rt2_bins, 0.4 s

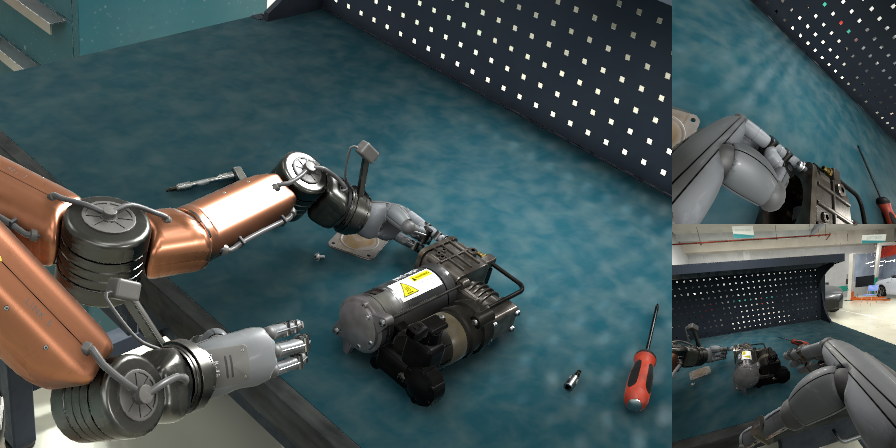R 503 -84 177, -4 86 -51, 97 15 18, 81, tips 13 -10 103, 18 89 104, 3 90 105, -11 90 102. L 713 306 63, 91 -37 -18, -25 -85 47, 0, tips 18 -37 67, 14 -41 105, 5 -37 63, -9 -34 56. Camera 591 -946 874, -1 84 -54, 99 8 9

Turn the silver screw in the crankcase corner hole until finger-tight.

0 128 128 128 128 128 128 0 128 128 128 128 128 128 128 128 128 128 128 128 129 127 138 128 128 128 255 128 128 128 128 127 128 128 128 128 128 128 128
